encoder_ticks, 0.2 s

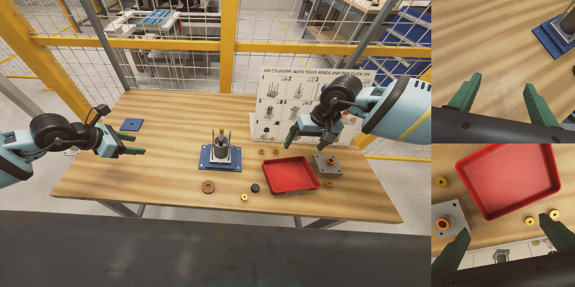R joints 101 51 -93 99 -94 84 -131, 488 -280 118, -1 0 -100, 2 100 0, 104. L joints 53 75 -49 121 -102 47 -6, 455 294 125, 45 -46 -77, -71 -71 0, 64. Torso joints 482. Base. Camera 134 4 558, 62 4 -78, 6 -100 0
3194,2625,992,3175,981,3003,563,104,2646,2906,1493,3419,889,2582,1984,64,482,0,0,2048

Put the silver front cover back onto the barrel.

3166,2683,989,3153,967,2975,487,104,2646,2905,1493,3419,889,2583,1984,64,482,0,0,2048
